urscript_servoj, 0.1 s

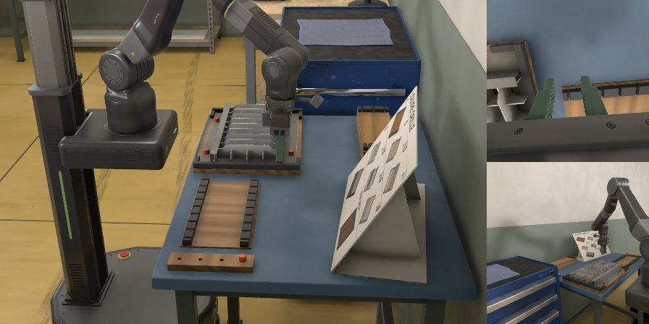R joints 26 44 80 0 56 -25, 511 -289 100, -1 0 -100, -1 -100 0, 32. Torso joints 464. Base. Camera 584 -1818 853, -10 89 -45, 100 9 -3
servoj([0.4470, 0.7672, 1.4027, -0.0008, 0.9803, -0.4365])
rq_move(181)
set_torso([0.464])
set_base([0.000, 0.000, 0.0000])

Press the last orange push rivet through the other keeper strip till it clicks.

servoj([0.5578, 0.8100, 1.3081, -0.0080, 1.0302, -0.5433])
set_base([0.000, 0.000, -0.0005])
